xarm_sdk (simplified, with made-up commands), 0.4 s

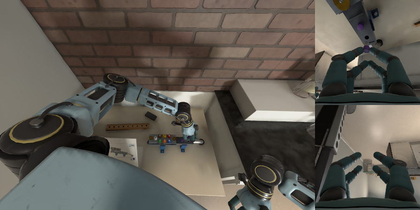R 191 -269 1063, -61 -20 -76, 31 -95 0, 26, tips 18 -21 131, 19 21 131, -19 20 131, -19 -21 131. L 423 -14 1000, 4 -42 -91, 100 9 0, 10, tips 18 11 131, 19 -15 131, -19 -4 131, -19 8 131. Base. Camera 118 36 1616, 52 31 -80, 50 -86 0
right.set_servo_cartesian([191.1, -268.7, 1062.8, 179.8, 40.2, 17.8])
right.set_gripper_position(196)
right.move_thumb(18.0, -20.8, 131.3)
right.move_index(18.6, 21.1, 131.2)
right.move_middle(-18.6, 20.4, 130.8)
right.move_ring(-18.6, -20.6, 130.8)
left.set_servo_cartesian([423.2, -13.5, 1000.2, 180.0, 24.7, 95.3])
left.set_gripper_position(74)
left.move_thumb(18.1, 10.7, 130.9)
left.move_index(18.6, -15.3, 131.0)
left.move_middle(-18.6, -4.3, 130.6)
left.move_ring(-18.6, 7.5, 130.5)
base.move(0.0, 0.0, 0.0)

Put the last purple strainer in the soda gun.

right.set_servo_cartesian([191.0, -268.4, 1062.9, 179.9, 40.2, 17.7])
right.move_index(18.6, 21.6, 131.5)
right.move_middle(-18.6, 20.1, 130.6)
right.move_ring(-18.6, -20.7, 130.8)
left.set_servo_cartesian([423.2, -20.6, 999.8, 179.8, 25.2, 95.8])
left.set_gripper_position(0)
left.move_thumb(18.1, 7.7, 129.8)
left.move_index(18.6, -9.3, 129.0)
left.move_middle(-18.6, -0.8, 128.6)
left.move_ring(-18.6, 3.5, 128.5)
